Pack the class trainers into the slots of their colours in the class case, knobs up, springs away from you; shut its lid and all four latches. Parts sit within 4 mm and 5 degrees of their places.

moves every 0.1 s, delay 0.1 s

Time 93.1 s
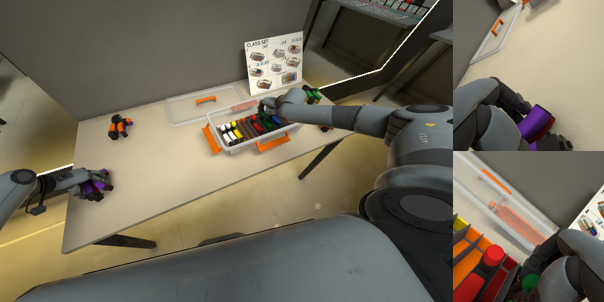C556 R551645400495599510456489589014t518530623i525561624m506560625r486543556e603563302 L367653303497600502445500417066t517499625i527415628m506419625r487459558e383582203

L500484500t500505499i501493499m500493500r500500502
L500476500t500510498i501487498m500486500r500501505
L501472500t500510498i501485497m500482500r500501506
L501477500500500500500i501488497m500484500r500500506
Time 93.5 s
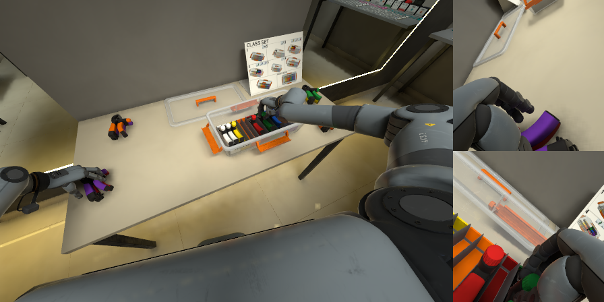C556 R551645400495599510456489589014t518530623i525561624m506560625r486543556e603563302 L368644303497600502445500417082t517506624i528406627m506409625r487460561e382578201

L500485500i501492498
L500493500i500497499
Li500501500r500500501
Li500499500
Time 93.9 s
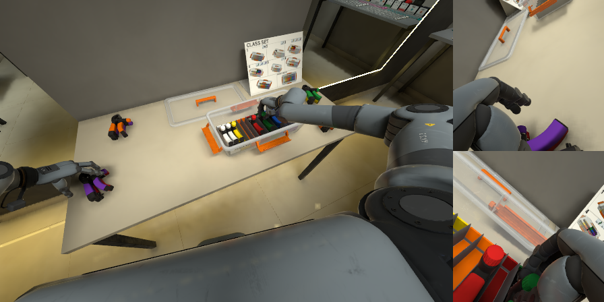C556 R551645400495599510456489589014t518530623i525561624m506560625r486543556e602563302 L368639303497600502445500417096t517509623i529397625m506396625r487459566e381577201

Li500499500
L500501500500501500500t500494501i500501500m500502500
L499508499500503500500t500492501i500504500m500504500
L499516497500505500500m500504500
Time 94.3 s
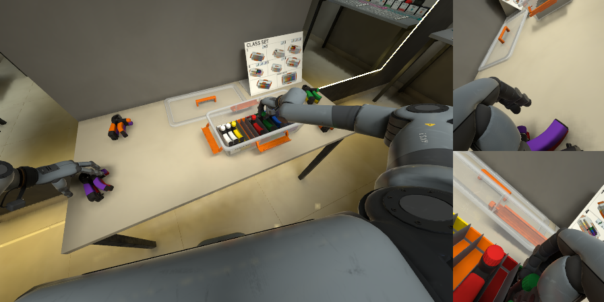C556 R551645400495599510456489589014t518530623i525561624m506560625r486543556e602563302 L368639303497600502444500417091t517506623i528400625m506397625r487460566e381577201

L500524497500505500500t500495500i500503500m500504500
L500529498500504500500t500496500i500503500m500504500
L499526499500503500500t500496500i500504500m500504500
L500520500t500496500m500504500
